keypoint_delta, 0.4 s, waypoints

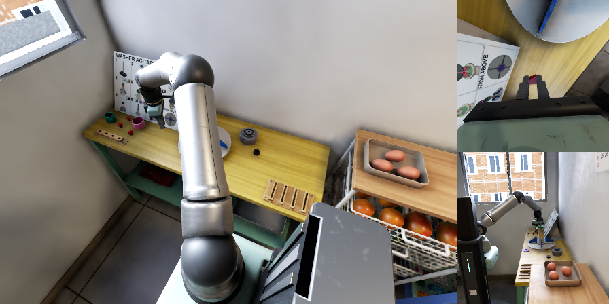R -295 629 676, 0 100 0, 10 0 -99, 15. Camera 712, 0 77 63, 100 0 0

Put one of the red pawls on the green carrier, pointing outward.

R595377470505500495492500507
